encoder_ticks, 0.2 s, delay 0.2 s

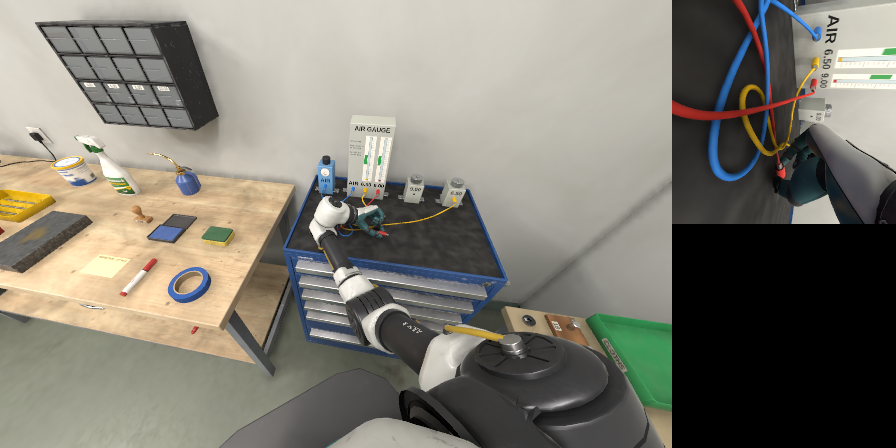R joints 34 3 60 -58 -95 27, 484 -415 11, -57 -50 -65, 63 -77 4, 7, tips 13 31 124, 15 63 125, 6 44 74, -10 40 66, -21 39 59. Torso joints 427. Base. Camera 68 -39 574, 64 -32 -70, -44 -90 0
2435,2085,2733,1387,971,2360,7,13,31,124,15,63,125,6,44,74,-10,40,66,-21,39,59,427,0,0,2048

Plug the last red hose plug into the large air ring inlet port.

2432,2085,2734,1388,972,2362,0,15,36,124,16,55,125,6,44,74,-10,40,66,-21,39,59,427,0,0,2048
